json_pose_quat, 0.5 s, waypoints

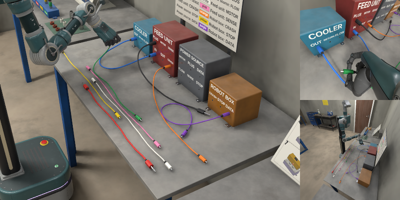R 506 -80 74, 23 35 -91, 50 -85 -20, 1, tips 17 35 106, 26 56 108, 7 46 62, -10 44 55, -22 42 50. Base. Camera -222 -1772 989, 40 72 -57, 87 -49 0
{"arm": {"position": [0.506, -0.080, 0.074], "rotation": [0.144, -0.947, -0.237, -0.159], "gripper": 0.001, "thumb": [0.017, 0.035, 0.106], "index": [0.026, 0.056, 0.108], "middle": [0.007, 0.046, 0.062], "ring": [-0.010, 0.044, 0.055], "little": [-0.022, 0.042, 0.050]}, "base": [0.000, 0.000, 0.000]}

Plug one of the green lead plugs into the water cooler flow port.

{"arm": {"position": [0.571, -0.143, 0.059], "rotation": [0.136, -0.976, -0.018, -0.172], "gripper": 0.000, "thumb": [0.021, 0.047, 0.099], "index": [0.021, 0.045, 0.101], "middle": [0.007, 0.045, 0.063], "ring": [-0.011, 0.043, 0.056], "little": [-0.021, 0.042, 0.051]}}
